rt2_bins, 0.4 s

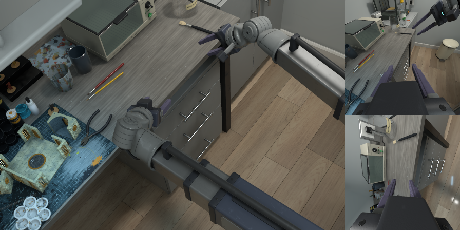R 813 298 391, 52 52 -68, -48 -48 -73, 36. L 611 471 416, 77 -28 -57, -34 -94 0, 52. Camera -120 398 1356, 58 3 -81, -11 -99 -12

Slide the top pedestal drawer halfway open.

0 127 128 96 128 128 128 141 128 128 96 128 128 128 89
